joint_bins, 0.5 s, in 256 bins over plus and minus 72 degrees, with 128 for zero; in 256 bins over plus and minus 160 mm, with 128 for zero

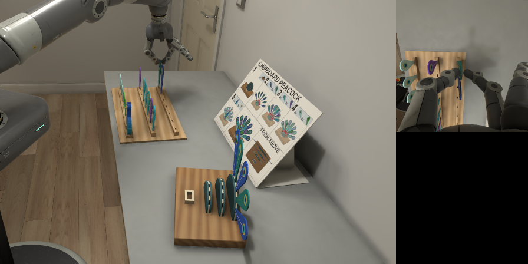R joints -70 65 13 36 -34 80 28, 268 791 158, 2 21 -98, 89 45 11, 6, tips 0 -16 176, 30 121 160, 0 14 178, -30 125 157. Torso joints 752. Base. Camera 672 -567 694, -12 84 -53, 97 21 11

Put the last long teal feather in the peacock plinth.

128 128 128 126 128 130 127 0 128 131 127 128 128 128 128 122 127 128 127 129 128 128 128 128
